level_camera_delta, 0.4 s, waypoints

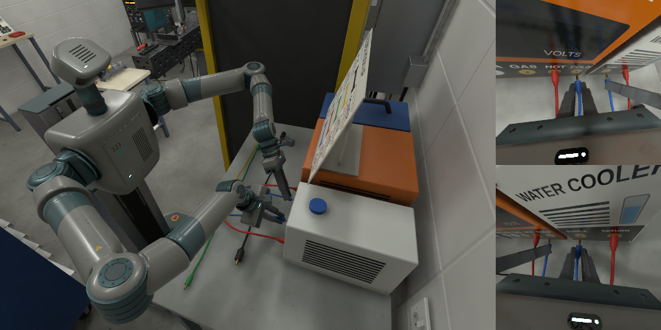R 67 763 494, 57 80 18, -33 42 -85, 14. L 105 761 590, 30 80 -51, -33 -42 -85, 14. Base. Camera 820, -4 71 71, 100 6 0

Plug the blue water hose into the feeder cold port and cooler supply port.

R506500497500500500486 L506501497499500501486
